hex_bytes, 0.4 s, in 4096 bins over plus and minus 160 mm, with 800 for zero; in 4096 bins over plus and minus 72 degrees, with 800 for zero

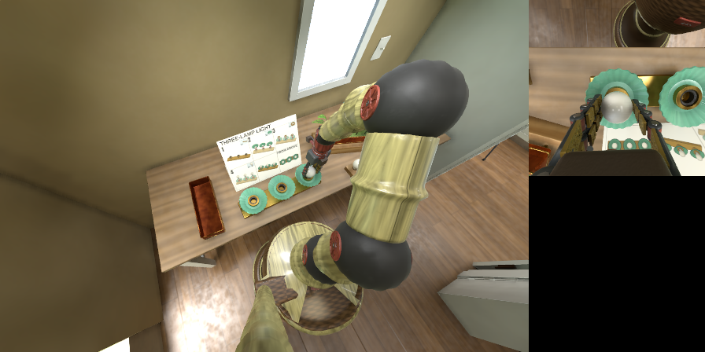R 233 778 447, 0 100 1, -89 0 -46, 56. Base. Camera 901, 0 88 47, 100 0 0

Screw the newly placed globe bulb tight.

8037F8801801802804803800800800
